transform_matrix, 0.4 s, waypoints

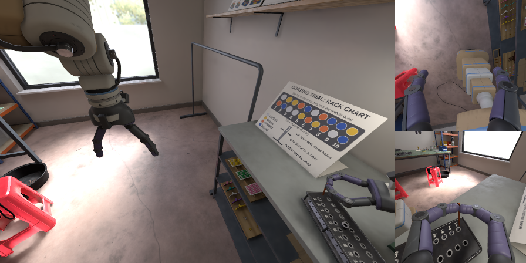R 364 -409 936, 51 80 -31, 84 -54 0, 0, tips 0 -10 131, 0 5 128. L 400 177 1058, 0 0 -100, 0 -100 0, 126, tips 0 75 146, 0 -74 147. Base. Head -2 36. Camera 112 -5 1335, 81 -2 -59, -3 -100 0
right matrix: 0.167 0.841 0.514 0.364 0.262 -0.541 0.799 -0.409 0.951 0.001 -0.311 0.936; gripper: 0.000; thumb: 0.000 -0.010 0.131; index: 0.000 0.005 0.128
left matrix: 1.000 0.000 -0.002 0.400 0.000 -1.000 0.002 0.177 -0.002 -0.002 -1.000 1.058; gripper: 0.126; thumb: 0.000 0.075 0.146; index: 0.000 -0.074 0.147
base: 0.000 0.000 0.000
head: -0.032 0.631

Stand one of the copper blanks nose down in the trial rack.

right matrix: 0.197 0.845 0.497 0.362 0.317 -0.535 0.783 -0.408 0.928 0.003 -0.373 0.912; thumb: 0.000 -0.004 0.125; index: 0.000 0.002 0.129
left matrix: 1.000 0.000 -0.001 0.400 0.000 -1.000 0.002 0.177 -0.001 -0.002 -1.000 1.058
